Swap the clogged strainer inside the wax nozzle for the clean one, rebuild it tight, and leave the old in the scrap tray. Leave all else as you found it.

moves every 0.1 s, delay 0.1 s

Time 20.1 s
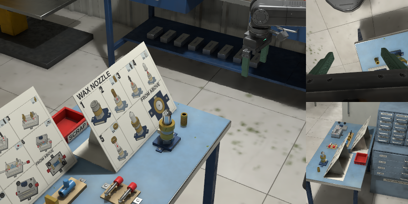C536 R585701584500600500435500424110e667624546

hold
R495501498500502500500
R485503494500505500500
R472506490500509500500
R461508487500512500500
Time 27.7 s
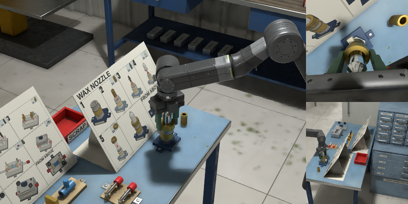C536 R511750568500600500582500557056e594656548

R502499500500448500514
R502499500500468500500
R502499500500489500500
hold
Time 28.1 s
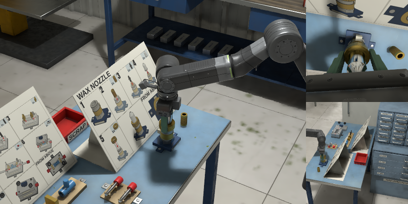C536 R511750568500600500527500596056e594656548

R501499500500504500500
R501499500500523500500
R501499500500544500500
R501498500500554500500
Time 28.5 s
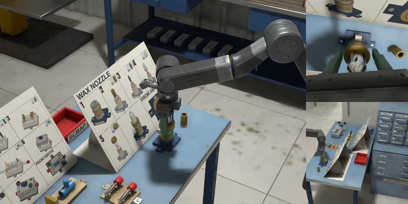C536 R511750568500600500539500592070e594656548

R501499500500555500500
R501499500500555500500
R501499501500555500500
R501499501501555500500
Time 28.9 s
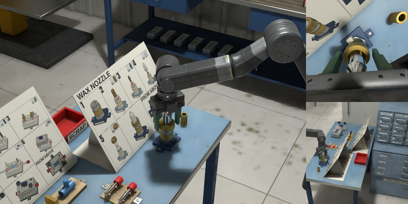C536 R511750568500600500590500543070e594656548

R501499500501555500500
R502499499500555500500
R502499500500555500500
R501499501500555500500
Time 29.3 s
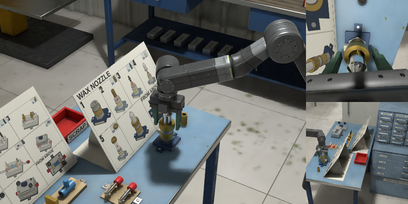C536 R511750568500600500588500453070e594656548

R501499500500555500500
R501499500500555500500
R501499500500555500500
R501499500500555501500
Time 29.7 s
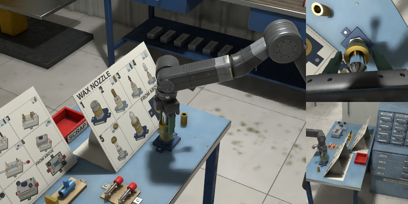C536 R511750568500600500534500406070e594656548

R502499500500555501500
R502498500500555500500
R501499500500555500500
R501499500500555500500
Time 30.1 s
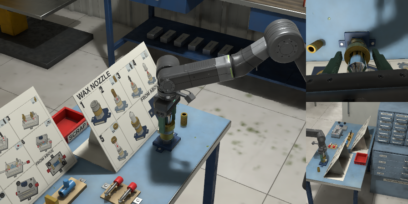C536 R511750568500600500444500417070e594656548

R501499500500555500500
R501499500500555500500
R501499500500555501500
R502499500500556501500
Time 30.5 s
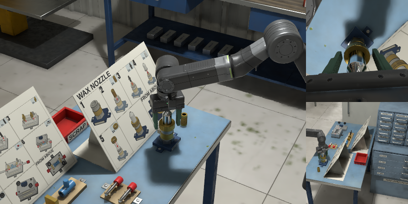C536 R511750568501600500401501486070e594656548

R502499500500555500500
R501499500500555500500
R501499500500555500500
R501499500500555500500
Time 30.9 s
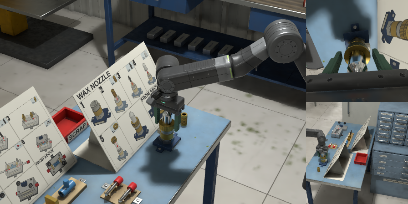C536 R511750568500600500424500565070e594656548

R501499501500551501500
R501499501500532501500
R502498500500511500500
hold
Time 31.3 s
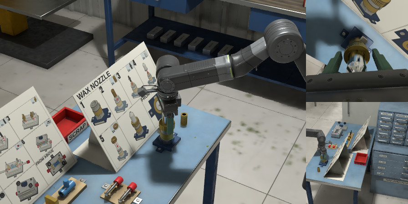C536 R511750568500600500482500598070e594656548

R501499500500500500460
R501499500500500500460
R501499500500500500460
hold
hold
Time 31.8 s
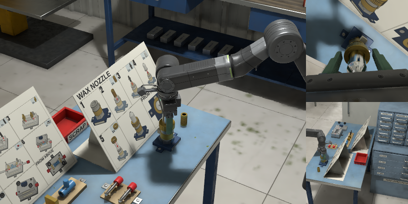C536 R511750568500600500484500599061e594656548

R501499500500500500460
R501499500500500500490
R501499500500500500490
R501499500500500500490
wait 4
R501499500500476501500
R501499500500453501500
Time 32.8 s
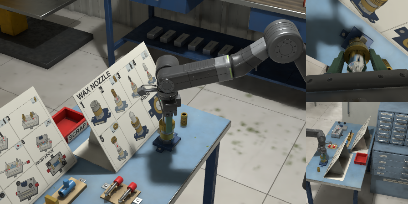C536 R511750568500600500479500598056e594656548

R501499500500446500500
R502499500500445500500
R502499500500445500500
R502499500500445500500
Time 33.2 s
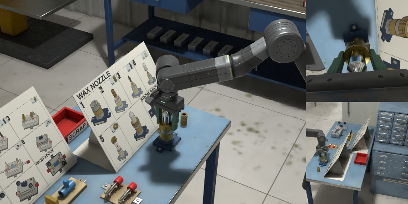C536 R511750568500600500414500551056e594656548

R502499500500445500500
R502499500500445500500
R502499500500445500500
R502499500500445500500
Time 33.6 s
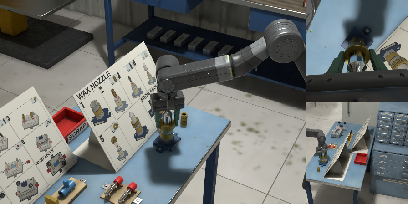C536 R511750568500600500404500471056e594656548

R502499500500445500500
R502499500500445500500
R502499500500445500500
R502499500500444500500
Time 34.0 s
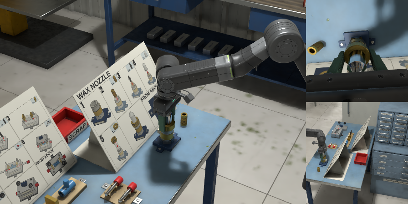C536 R511750568500600500457500409056e594656548

R502499500500444500500
R502499500500445500500
R502499500500445500500
R502499500500445500500
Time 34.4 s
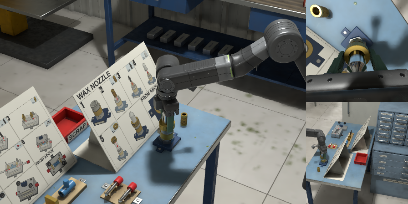C536 R511750568500600500529500404056e595655548

R502499500500445500500
R502499500500445500500
R502499500500445500500
R502499500500445500500
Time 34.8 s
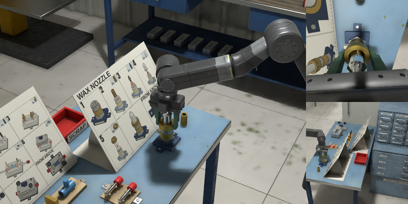C536 R511750568500600500595500467056e595655548

R502499500500445500500
R502499500500445500500
R502499500500445500500
R502499500500445500500
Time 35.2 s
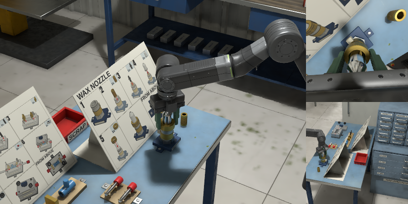C536 R511750568500600500588500548056e595655548

R502499500500445500500
R502499500500448500514
R502499500500468500500
R502499500500489500500
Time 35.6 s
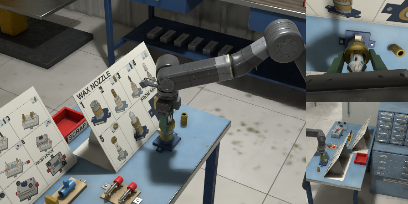C536 R511750568500600500529500596056e595655548

hold
R501499500
hold
R501499500500504500500
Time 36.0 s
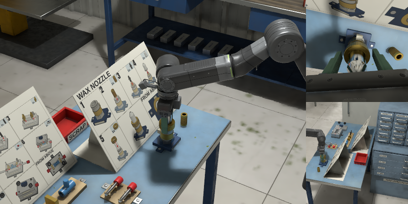C536 R511750568500600500525500597070e595655548

R501499500500523500500
R501499501500544500500
R501499501500554500500
R501499500500555500500
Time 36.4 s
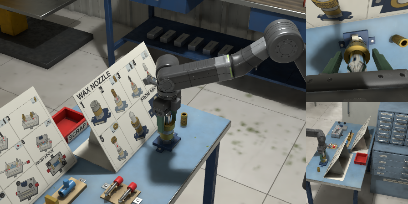C536 R511750568500600500556500583070e594656548

R501499500500555500500
R502499500501555500500
R502499500501555500500
R501499500500555500500
